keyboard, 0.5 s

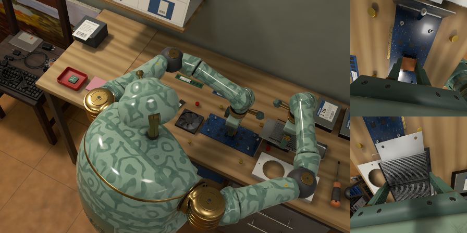R 463 1313 798, 0 100 0, 48 0 88, 98. L 266 1372 859, -1 100 0, -47 -1 -88, 35. Base. Camera 1419, 2 83 56, 100 -2 0

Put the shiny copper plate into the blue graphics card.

R> x12 L> f7 w1 x6
